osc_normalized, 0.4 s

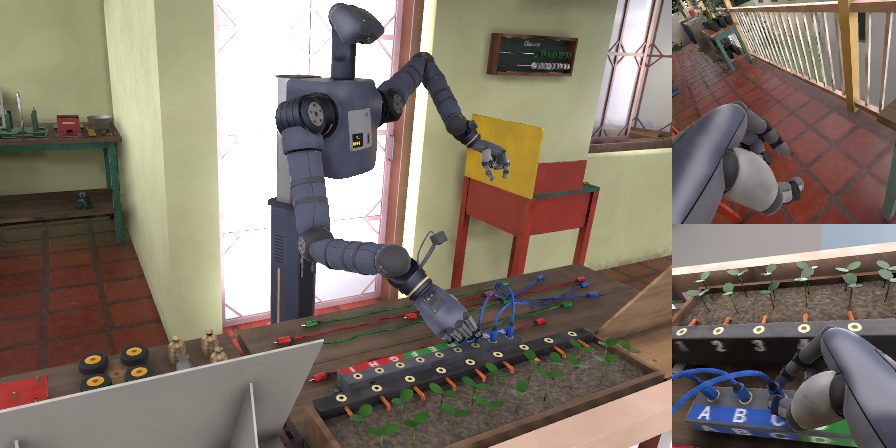R 644 -381 63, 45 55 -70, 77 -64 0, 2, tips 15 34 124, 16 56 125, 6 45 63, -11 43 56, -22 42 51. L 419 414 212, 36 -15 -92, -74 -65 -18, 15, tips 15 -26 124, 15 -68 125, 7 -44 74, -10 -40 66, -22 -39 60. Base. Camera 919 -1349 611, -51 80 -32, 83 55 4

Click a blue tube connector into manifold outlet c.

[0.000, -0.002, -0.022, 0.001, -0.007, -0.003, 1.00, 0.000, 0.000, 0.000, 0.000, 0.000, 0.000, 0.000, 0.000, 0.000, 0.000, 0.000, 0.000, 0.000, 0.000, 0.000, 0.000, 0.000, 0.000, 0.000, 0.000, 0.000, 0.68, 0.000, 0.000, 0.000, 0.000, 0.000, 0.000, 0.000, 0.000, 0.000, 0.000, 0.000, 0.000, 0.000, 0.000, 0.000, 0.000, 0.000, 0.000]
